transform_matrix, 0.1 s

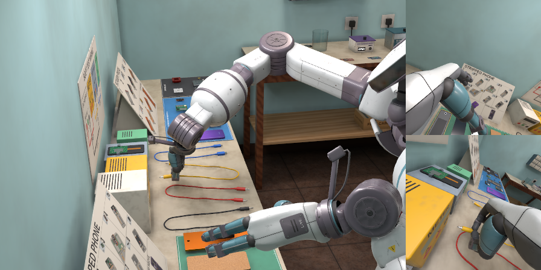R 806 -242 43, 12 3 -99, 15 -99 -1, 0, tips 24 46 132, 28 67 135, 9 55 82. L 529 410 322, 52 -63 -57, -77 -64 0, 119, tips 21 14 152, 30 -130 154, 6 -130 154. Base. Camera 466 1207 891, 15 -89 -42, -99 -15 -3
right matrix: 0.981 0.150 0.121 0.806 0.147 -0.989 0.031 -0.242 0.124 -0.013 -0.992 0.043; gripper: 0.000; thumb: 0.024 0.046 0.132; index: 0.028 0.067 0.135; middle: 0.009 0.055 0.082
left matrix: 0.366 -0.770 0.522 0.529 -0.439 -0.638 -0.632 0.410 0.820 0.002 -0.572 0.322; gripper: 0.119; thumb: 0.021 0.014 0.152; index: 0.030 -0.130 0.154; middle: 0.006 -0.130 0.154
base: 0.000 0.000 0.000

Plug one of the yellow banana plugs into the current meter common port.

right matrix: 0.988 0.085 0.126 0.827 0.083 -0.996 0.020 -0.239 0.127 -0.009 -0.992 0.040; thumb: 0.024 0.049 0.131; index: 0.028 0.064 0.134; middle: 0.009 0.055 0.083
left matrix: 0.366 -0.770 0.522 0.530 -0.439 -0.637 -0.633 0.411 0.820 0.003 -0.572 0.322
